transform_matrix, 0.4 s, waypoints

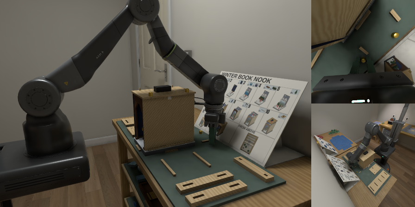R 639 -122 23, 0 -1 -100, 72 70 0, 19. Base. Camera 143 -770 377, 36 90 -24, 92 -38 -3
matrix: -0.699 0.715 0.000 0.639 0.715 0.699 -0.005 -0.122 -0.004 -0.004 -1.000 0.023; gripper: 0.019
base: 0.000 0.000 0.000

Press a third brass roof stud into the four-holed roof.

matrix: -0.699 0.715 0.001 0.639 0.715 0.699 -0.006 -0.121 -0.005 -0.003 -1.000 0.030; gripper: 0.000
